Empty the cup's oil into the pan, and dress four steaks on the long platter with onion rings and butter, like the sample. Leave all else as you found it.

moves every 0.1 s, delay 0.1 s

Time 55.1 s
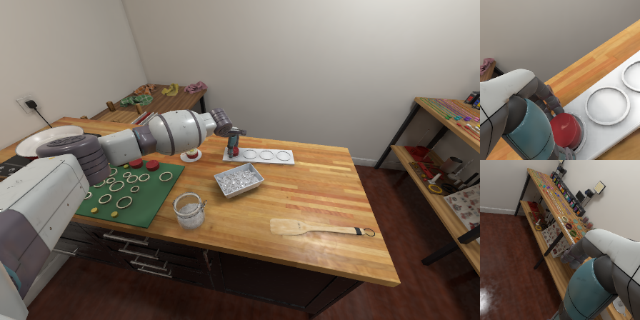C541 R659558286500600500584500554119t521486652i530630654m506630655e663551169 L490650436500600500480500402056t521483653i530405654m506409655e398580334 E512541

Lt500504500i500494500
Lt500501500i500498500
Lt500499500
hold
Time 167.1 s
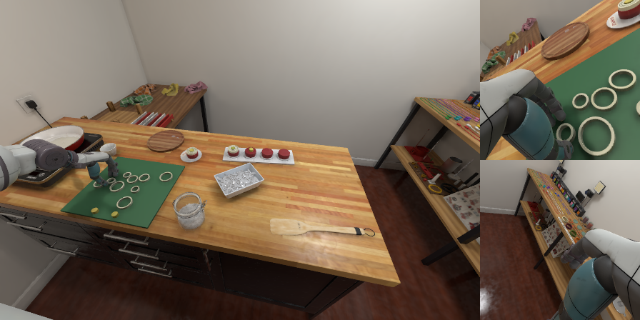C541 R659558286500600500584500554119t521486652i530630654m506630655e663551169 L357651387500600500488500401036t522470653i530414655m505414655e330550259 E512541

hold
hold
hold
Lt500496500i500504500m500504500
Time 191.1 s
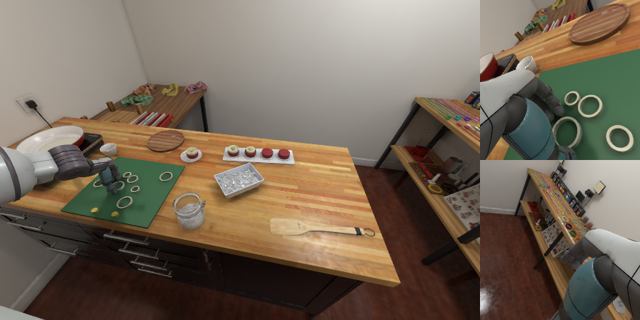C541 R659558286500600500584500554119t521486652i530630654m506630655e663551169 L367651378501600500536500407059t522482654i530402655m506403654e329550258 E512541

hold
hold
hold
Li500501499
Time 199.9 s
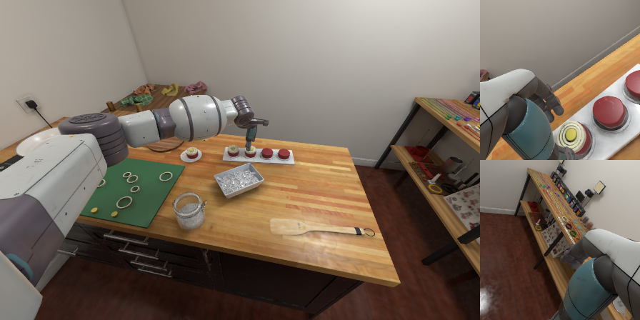C541 R659558286500600500584500554119t521486652i530630654m506630655e663551169 L511637434500600500476500403058t521481653i530403654m506404654e412569342 E512541

L500501500500500500500i500500501m500499500
hold
L500499500
L496498497t500496500i500504500m500504500
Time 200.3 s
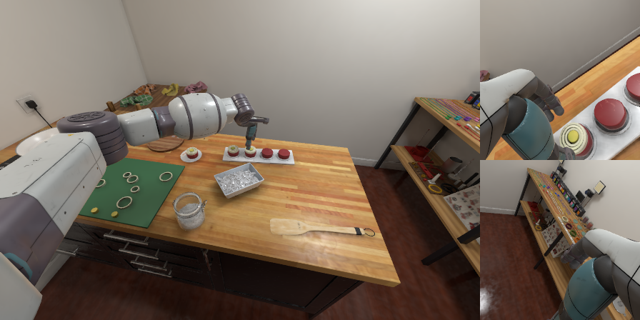C541 R659558286500600500584500554119t521486652i530630654m506630655e663551169 L512636434500600500476500403058t521481653i530403655m506403654e412568342 E512541

L488496492500499500500t500492500i500507499m500507500
L475495486500498500500t500489500i500510499m500510500
L461497479500497500500t500489500i500511500m500511500
L451499473500497500500t500490500i500511500m500510500e450497480
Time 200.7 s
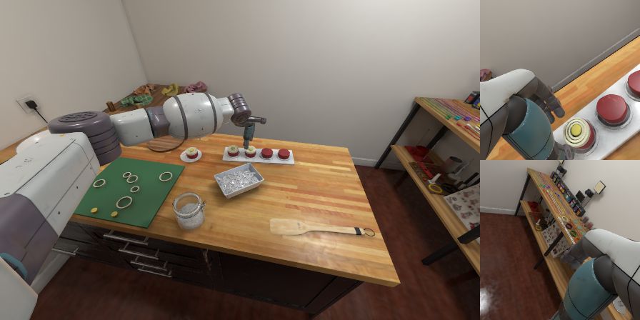C541 R659558286500600500584500554119t521486652i530630654m506630655e662551169 L507634431500600500478500403045t521475653i530409654m506410654e406567340 E512541

L448500470499497500500t500498500i500501500m500501500e448495476
L447500470499497500500i500501500m500501500e449494474
L448500471499496500500t500499500i500502500m500502500e451495472
L448502470499496500500t500499500i500501500m500501500e453496470
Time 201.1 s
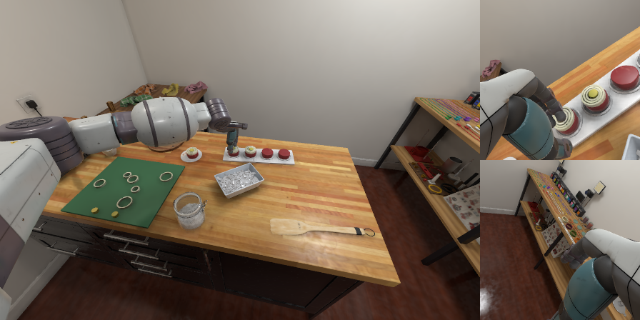C541 R659558286500600500584500554119t521486652i530630654m506630655e663551169 L487634420500600501482501402032t521468653i530416655m506416654e386566331 E512541

L448500471499496500500t500495499i500502500m500501500e455495467
L447500471499497500500t500497500i500502500m500502500e456493465
L447500470499497500500t500497500m500501500e458492463
L447501470499496501500t500501500i500501500m500501500e460492462
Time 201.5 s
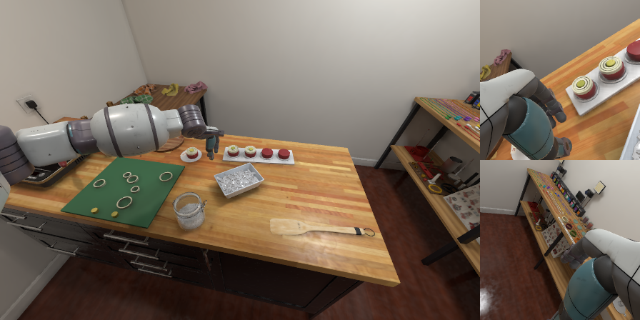C541 R659558286500600500584500554119t521486652i530630654m506630655e663551169 L466634408500600501487501401026t522465653i530419655m506418654e367564317 E512541

L448499471500496500500t499500500e462491460
L448501470499496500500t499500500e464492458
L448501470499497500500t500499500e466491456
L448498471499497500500e468488454
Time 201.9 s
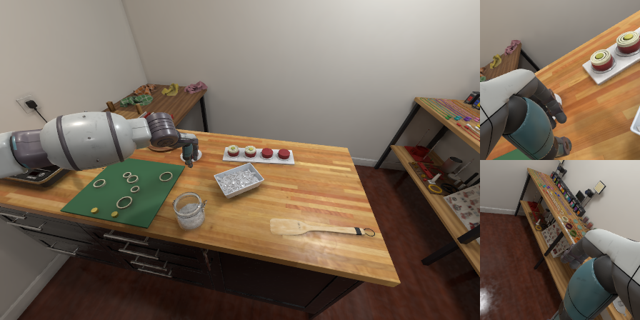C541 R659558286500600499584500554119t521486652i530630654m506630655e663551169 L445635395500600501492501400025t521465653i530420655m506419654e351561301 E512541

L448500470499497500500e470486453
L448501470499496500500
L448501470500496500500
L448500471500496500500
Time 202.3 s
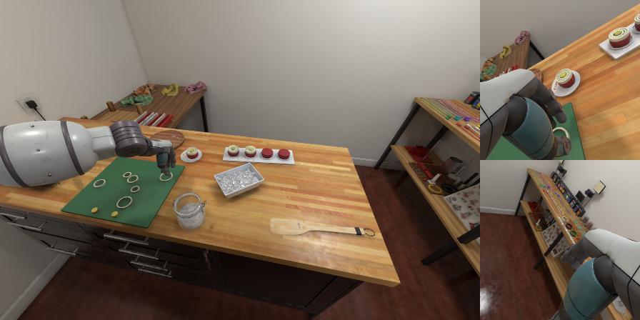C541 R659558286500600500584500554119t521486652i530630654m506630655e663551169 L424634384500600500497500400024t521464653i530420655m506419654e338556281 E512541

L447500471499496500500
L447500470499496500500
L448500470499497500500
L448500470500497501500
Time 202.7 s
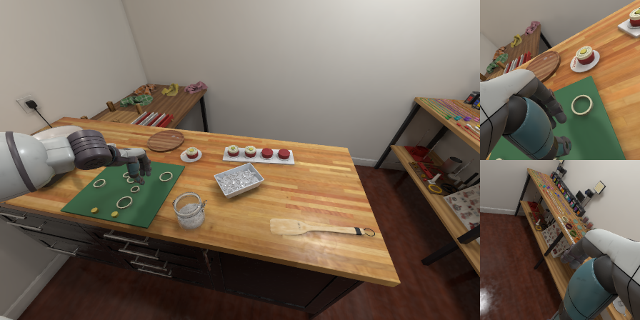C541 R659558286500600500584500554119t521486652i530630654m506630655e663551169 L403634371501600500503500400024t521464653i530420655m506419654e330549260 E512541

L448500471500497501500
L448500470500496500500e494485450
L448500470499496500500
L450503471500496500500
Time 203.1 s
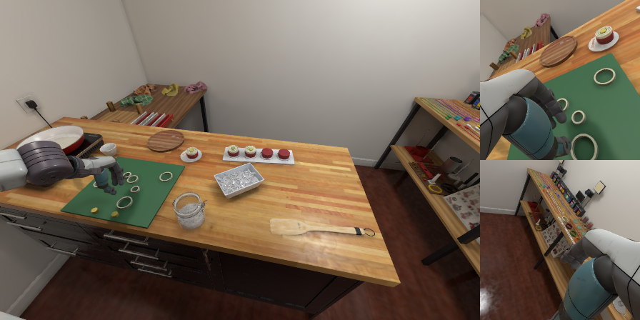C541 R659558286500600500584500554119t521486652i530630654m506630655e663551169 L379634358500600500508500400024t521464653i530420655m506419654e326541235 E512541

L453510473500497500500
L463516479500498500500
L479522489
L493520497499499500500
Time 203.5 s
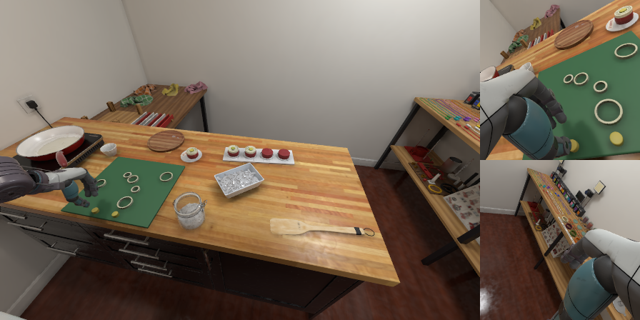C541 R659558286500600500584500554119t521486652i530630654m506630655e663551170 L362639348500600501511501401024t521464653i530420655m506419654e326536225 E512541

hold
L500502501
hold
hold
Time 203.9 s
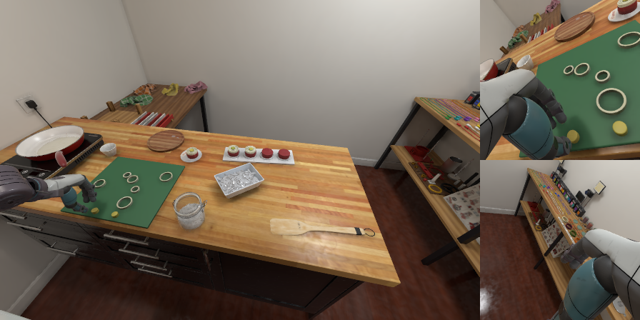C541 R659558286500600499584500554119t521486652i530630654m506630655e663551169 L361643348500600500512500401024t521464653i530420655m506419654e326537226 E512541

hold
hold
L501508501
L501516502e499508505
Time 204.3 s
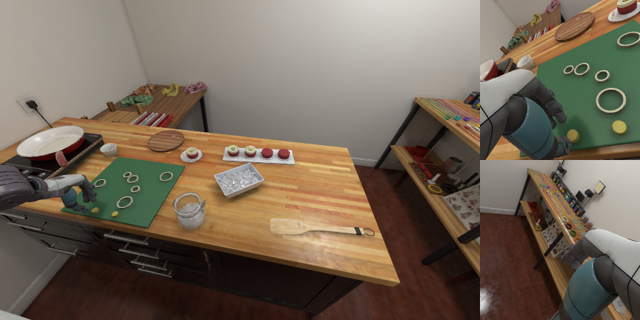C541 R659558286500600500584500554119t521486652i530630654m506630655e663551169 L361643348500600500512500401024t521464653i530420655m506419654e326537226 E512541

L501521501
L500518501
L500514500
L500510500
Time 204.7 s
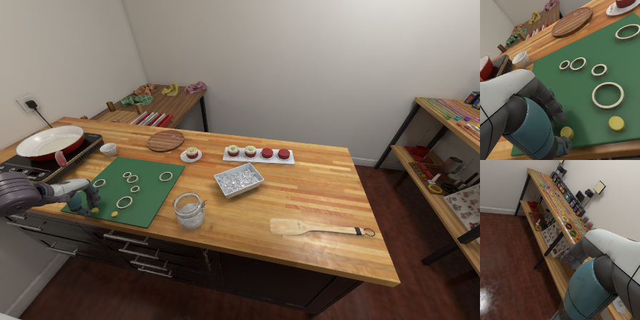C541 R659558286500600500584500554119t521486652i530630654m506630655e663551169 L362650348500600500512499401024t521464653i530420655m506419654e326539229 E512541

hold
hold
hold
hold
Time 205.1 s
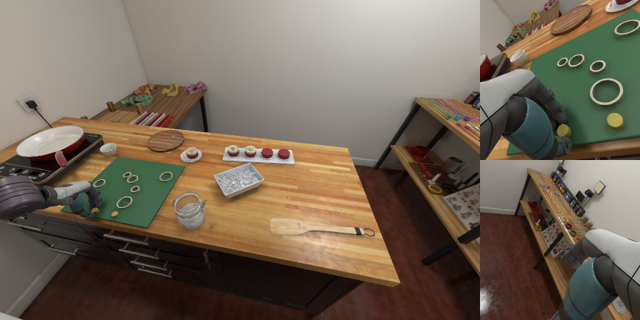C541 R659558286500600500584500554119t521486652i530630654m506630655e663551169 L362652348500600500512500401024t521464653i530420654m506419654e326540230 E512541

Lt500497500i500503500m500503500
L500501500501500500500t500495500i500505500m500505500
Lm500505500
Lt500501500i500505500m500505500
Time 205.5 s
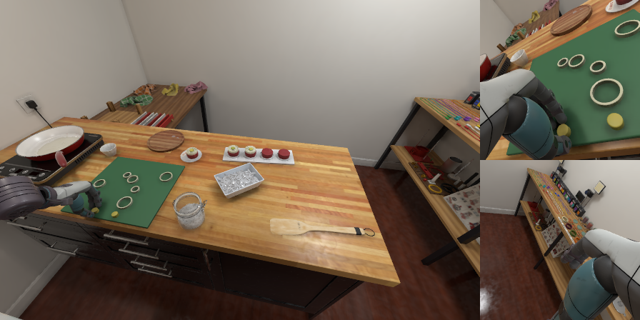C541 R659558286500600500584500554119t521486652i530630654m506630655e663551169 L362652348500600500512500401020t521462653i530422655m506422655e326540230 E512541

Lt500501500i500500499m500505500
Lm500505500
Li500499500m500505500
Li500498501m500505500
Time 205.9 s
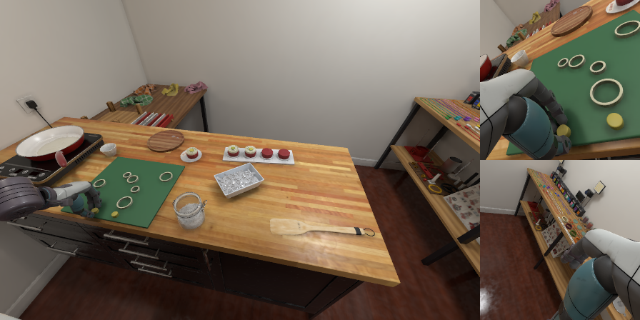C541 R659558286500600500584500554119t521486652i530630654m506630655e663551169 L362652348500600501512501401017t521463654i530424654m506428655e326540230 E512541

Lm500505500
Lt501497500i499500500m500500499
Lt501494498i500502499m500500499
Lt501494499
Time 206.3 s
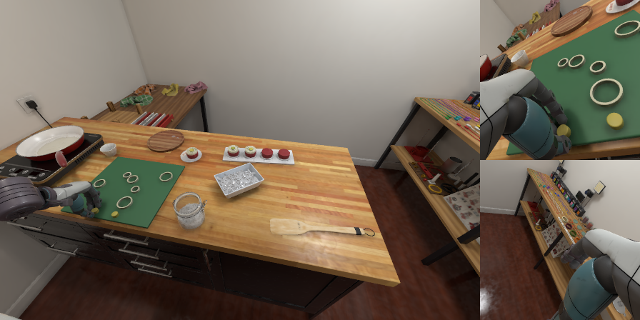C541 R659558286500600500584500554119t521486652i530630654m506630655e663551169 L362652348500600501512501401014t521463654i530423655m506433654e326540230 E512541

Lt500495499i500503499
hold
hold
L500489500i500502500
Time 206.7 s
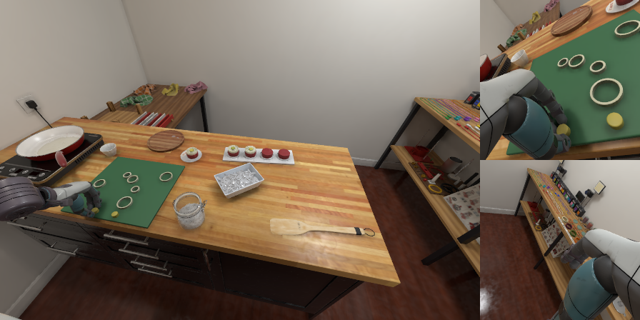C541 R659558286500600500584500554119t521486652i530630654m506630655e663551169 L362652348500600501512501401013t521461653i530424654m506432654e326540230 E512541

L502476501
L509462504500501500500
L520458509
L534467517500502500500
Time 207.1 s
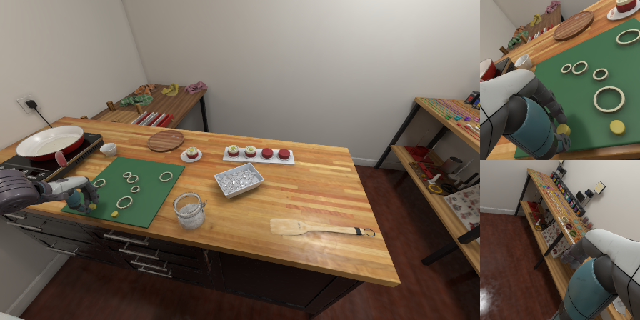C541 R659558286500600500584500554119t521486652i530630654m506630655e663551169 L363644349500600501512501401012t521460653i530423655m506432654e326538227 E512541

L546482523499503500500
L553495527499504500500
L554499528500504500500
L554501528500504500500
